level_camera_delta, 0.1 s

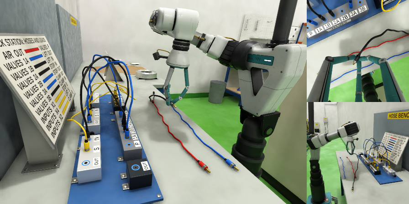R 82 229 629, -7 100 5, 60 0 80, 6, tips 0 -14 199, 5 6 197, -3 7 196. Base. Camera 354, 2 35 94, 100 -6 0

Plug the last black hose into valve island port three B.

R471493519511465521520t500526489i477480485m522482487 B500500500
